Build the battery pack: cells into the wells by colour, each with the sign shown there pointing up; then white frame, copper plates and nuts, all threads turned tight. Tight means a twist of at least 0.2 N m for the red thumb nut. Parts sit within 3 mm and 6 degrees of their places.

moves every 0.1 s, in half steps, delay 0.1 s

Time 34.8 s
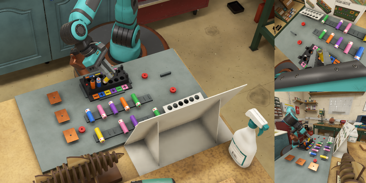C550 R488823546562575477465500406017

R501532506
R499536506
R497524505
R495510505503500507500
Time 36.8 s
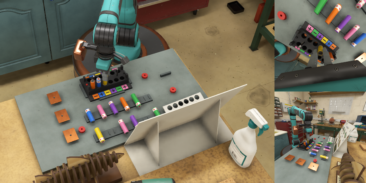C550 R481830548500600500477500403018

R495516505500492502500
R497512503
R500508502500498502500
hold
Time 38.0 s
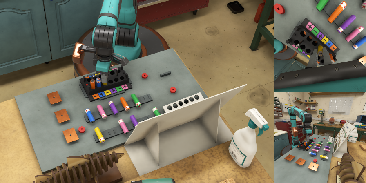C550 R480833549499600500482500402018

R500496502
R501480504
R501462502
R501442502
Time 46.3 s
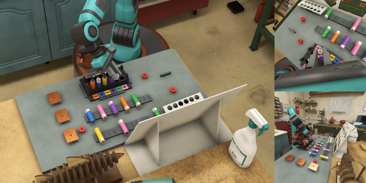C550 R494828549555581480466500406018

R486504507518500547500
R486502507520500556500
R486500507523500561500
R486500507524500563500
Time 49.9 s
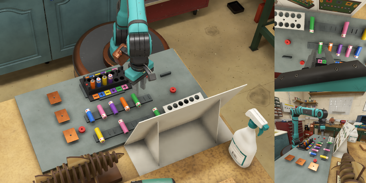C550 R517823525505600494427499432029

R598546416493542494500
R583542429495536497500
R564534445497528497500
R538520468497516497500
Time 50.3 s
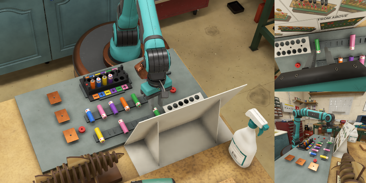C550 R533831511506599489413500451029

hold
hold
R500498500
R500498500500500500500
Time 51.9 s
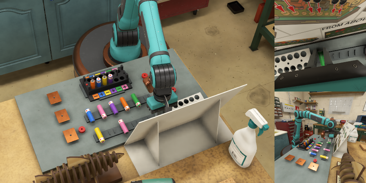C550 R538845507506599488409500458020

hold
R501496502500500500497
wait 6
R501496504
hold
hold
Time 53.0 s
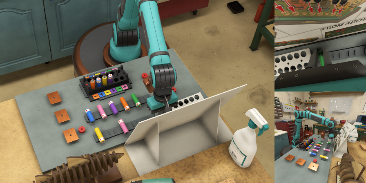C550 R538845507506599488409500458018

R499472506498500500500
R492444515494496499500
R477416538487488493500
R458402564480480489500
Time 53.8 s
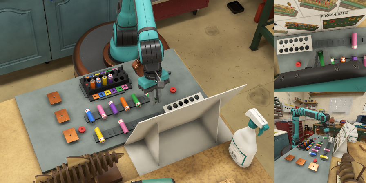C550 R530827519518595476417501445018

R433448624459448457500
R433456624459448457500
R431472617461450458500
R432492603466456461500
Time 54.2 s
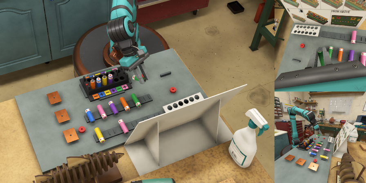C550 R519819538547581465436504423018

R441514576474466469500
R451526552483476477500
R466524531491484487500
R477514517497492495500
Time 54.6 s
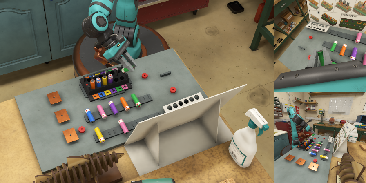C550 R509819552569564465454500411018

R487500509503498507500
R492490508508500518500
R492486506510500525500
R492484508514500528500
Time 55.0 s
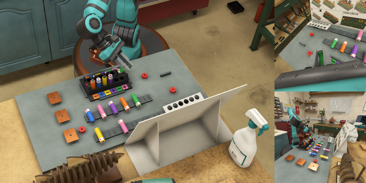C550 R506821554569564467457500410018

R490486508514500528500
R490484508514500528500
R488486507512500528508
R490486506512500526500
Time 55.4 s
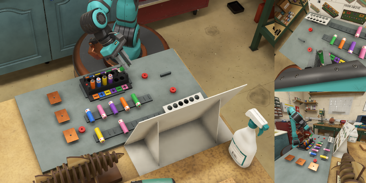C550 R504819555559576473457500409018

R493490504508500518500
hold
hold
hold
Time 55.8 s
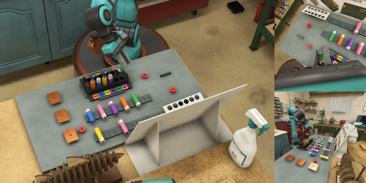C550 R503817556550584477457500409018

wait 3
R494506490500492502500
R489516477500486502500
R486530472500484500500
R487540476500488500500
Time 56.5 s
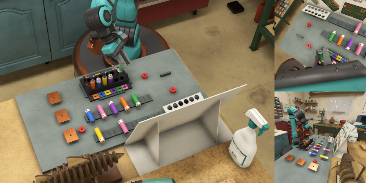C550 R502818554550584478460500408018

R492544490
R494544499
R495536503
R495524505
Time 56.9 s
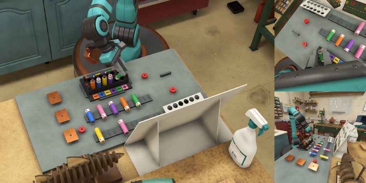C550 R501825551551584481465500406018

R492510506503500507500
R490500506506500516500
R488498507511500529500
R486500507517500541500
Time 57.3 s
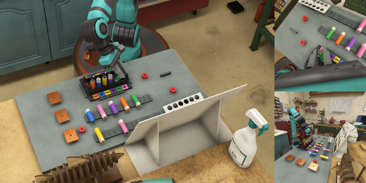C550 R500828552549585482465499406018

R486500507519500550500
R486498507521500557500
R488498507521500558500
R488496507521500558500
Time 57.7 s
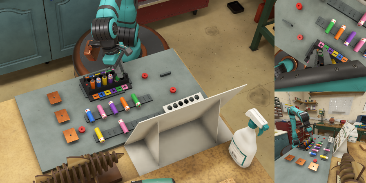C550 R498829552530595489466500406018

R490498508515496543500
R490498508509490525500
R488502507504484509500
R486504509501480502500
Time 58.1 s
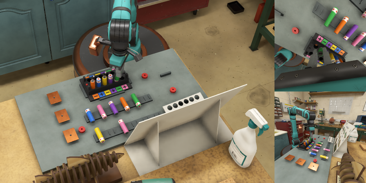C550 R496829553501600500467500406018

R486510509500478500500
R488512507500478500500
R490516506
R495516505500490500500
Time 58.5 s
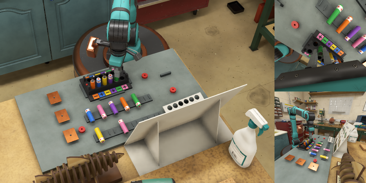C550 R493830554500600500478500402018

R497514503
R500508502
hold
R501500502
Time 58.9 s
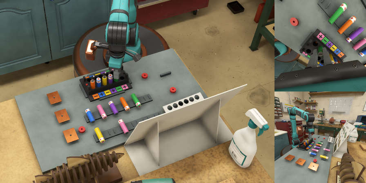C550 R493833554500600500483500402018

hold
hold
R501500502500500500510
R501500502500500500504
R501492502
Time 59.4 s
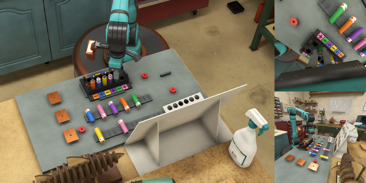C550 R492833554500600500483500401019

R501476504
R500456502
R500438502
R498440491500508502500
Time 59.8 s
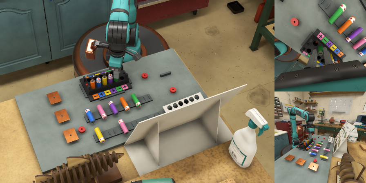C550 R493831554500600500483500401022

R494454472501520504500
R487476443504538507507
R481486417506554510500
R475492399507566514500
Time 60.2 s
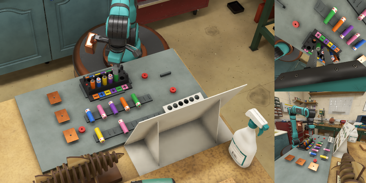C550 R492823551498600501474500403028

R473496391507572514500
R472508386509572514500
R474522385509572513500
R474536387509568513500
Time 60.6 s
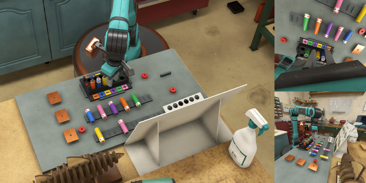C550 R487822534492599507440501420029

R476548392510564511500
R480550405508554508500
R483544424507542506500
R489530450503528503500
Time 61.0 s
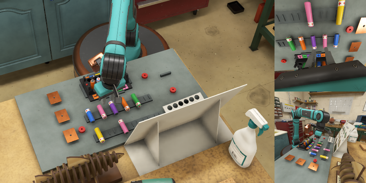C550 R483829515490598516415500447029

R494514474
R498504491
R500500500500502500500
R501498502
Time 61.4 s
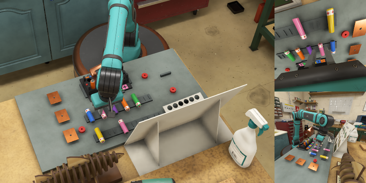C550 R482833509491598519409500458029

hold
R501500502
R501522502
R501546502
R501560502
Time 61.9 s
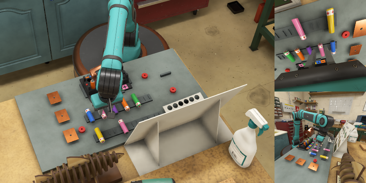C550 R482835509491598519409500458029

R501556502500500502497
R501538502
R501518502500500500497
hold
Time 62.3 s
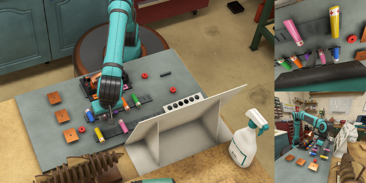C550 R482844509491598519409500458023

R501500502500500500497
hold
R501498502500500500497
hold
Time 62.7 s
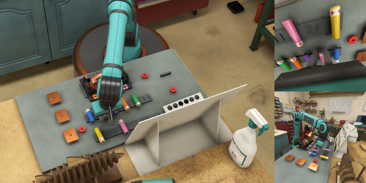C550 R482845509491598519409500458020

hold
hold
R504468507494498499500
R511438515487494495500
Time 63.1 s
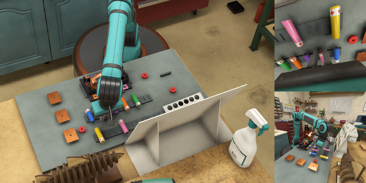C550 R482845509491598519409500458018

R525404535469488484500
R540388557451480472497
R551390578439476463500
R558396594434474460500
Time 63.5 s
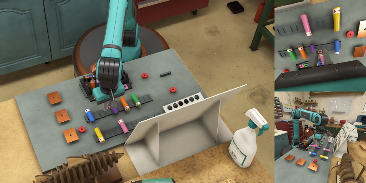C550 R486831514500600502413501452018

R563414607434474456500
R566428621435474454500
R566440631438474450500
R565452635440474451500
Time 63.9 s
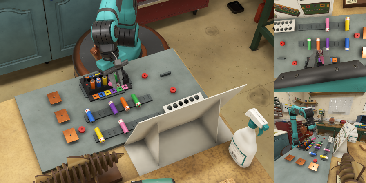C550 R496818531526591469421502439018

R552484619447476456500
R537518593455480463500
R519546558471486475500
R507554530483492484500
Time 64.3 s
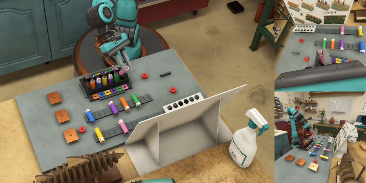C550 R504816549551570450430500429018

R501540513
R501522506
R501506504
hold
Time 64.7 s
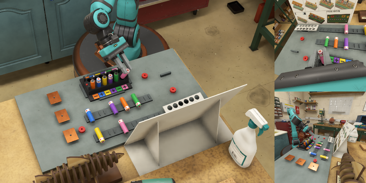C550 R504822551556565448432500427018

hold
R501512504
R503528507
R502532509
R500524508
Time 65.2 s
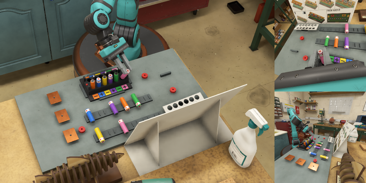C550 R504824551556565448432500427018

R496510507506500508500
R496502509513500515500
R496500509526500527500
R493502511535500535500
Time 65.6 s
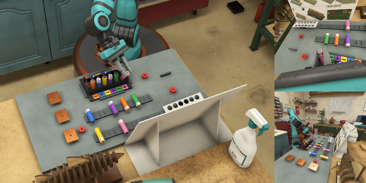C550 R504827552554568449432499427018

R491502510543500543508
R491504510546500548500
R491502510548500550500
R494502509549500553500
